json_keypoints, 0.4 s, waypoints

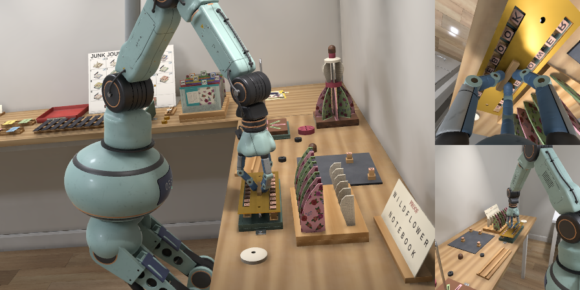R 370 -273 61, 0 1 -100, 100 7 0, 16, tips 0 -14 147, 14 9 147, -14 9 146. Base. Camera 525 -1549 604, -18 93 -31, 98 16 -11
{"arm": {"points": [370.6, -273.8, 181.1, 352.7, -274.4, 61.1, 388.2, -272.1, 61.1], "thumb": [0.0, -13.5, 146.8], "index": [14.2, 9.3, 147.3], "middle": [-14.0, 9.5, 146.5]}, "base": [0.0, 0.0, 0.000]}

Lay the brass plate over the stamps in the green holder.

{"arm": {"points": [369.2, -275.2, 178.3, 359.9, -273.8, 58.2, 380.8, -272.5, 58.4], "thumb": [0.0, -0.1, 139.6], "index": [9.8, 0.3, 144.0], "middle": [-9.3, 0.4, 142.9]}, "base": [0.1, -0.1, 0.000]}
